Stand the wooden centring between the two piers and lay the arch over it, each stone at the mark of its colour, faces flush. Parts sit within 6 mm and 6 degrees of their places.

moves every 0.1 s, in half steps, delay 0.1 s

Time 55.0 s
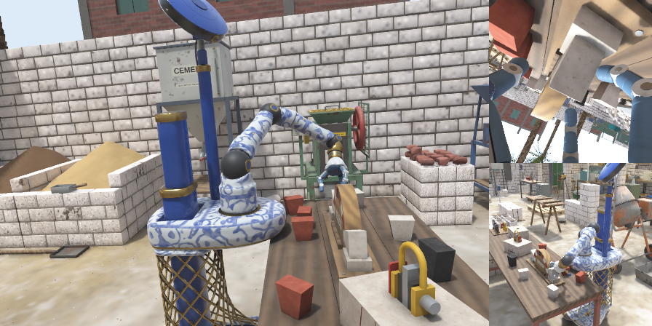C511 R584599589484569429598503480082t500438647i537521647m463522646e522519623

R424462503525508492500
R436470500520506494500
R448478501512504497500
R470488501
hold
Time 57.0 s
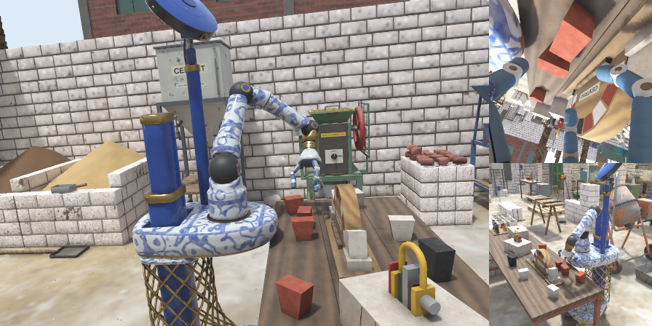C511 R556590575485582445597500475082t500438647i537521647m463522646e496497597

R500502502
R501514506502500500500
R501530512504500498500
R501540508504500498500
R498542500506502497500
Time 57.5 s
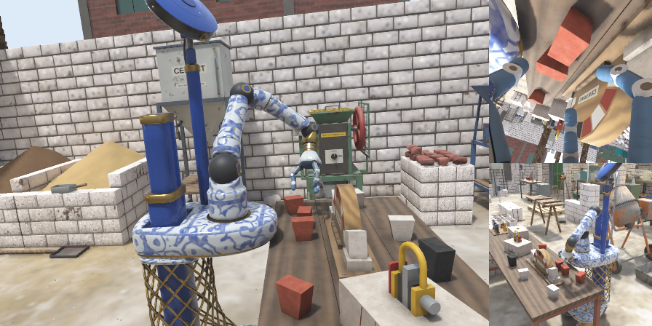C511 R556593577486583446597500475082t500438647i537521647m463522646e496498598

R497538492
R497530490
R497518492
hold
hold
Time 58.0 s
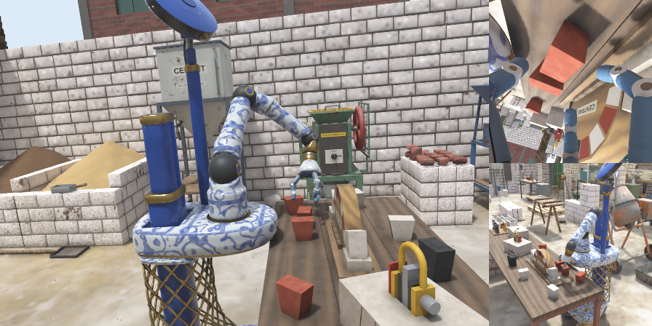C511 R555602576486584448597500474082t500438647i537521647m463522646e499501600

hold
R499522492
R498546482502500498500
R496560474
R494560474
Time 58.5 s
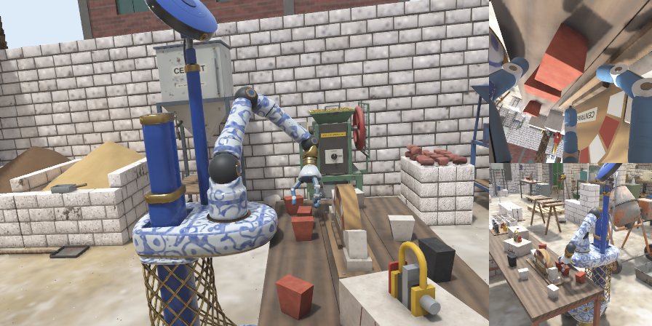C511 R555609573487585449596499474082t500438647i537521647m463522646e500502601

R494552478
R496542482
R497522490
hold
R500500500
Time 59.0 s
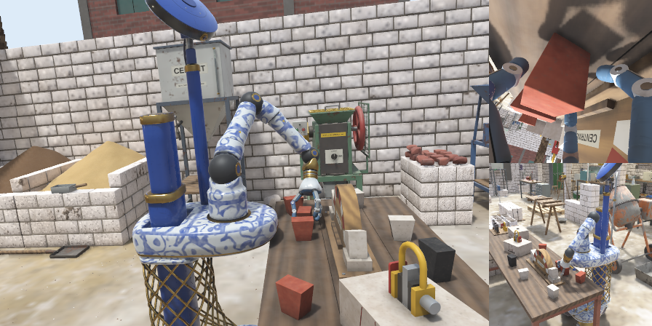C511 R554619569487585449597499474082t500438647i537521647m463522646e505508604

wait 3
Rt500520500i487493501m511493502
hold
Ri480489494m520488494
Rt500516498i480489492m520489492
Rt500520497i481488491m519489491
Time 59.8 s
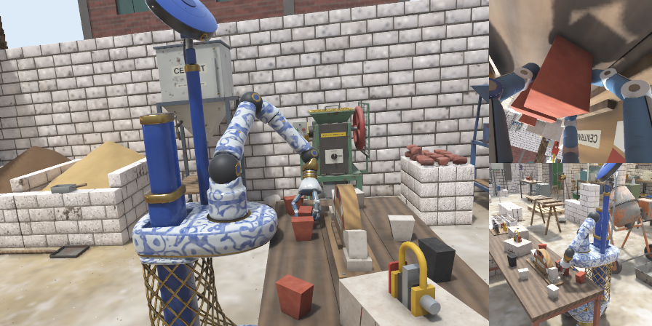C511 R554619569487585449597499474059t500452647i527516648m472516648e505507604

Rt500525495i484486490m517487490
Rt500530493i486483489m514483489
Rt500533491i488481489m512479489
Rt500535490m510477488
Rt500535489
hold
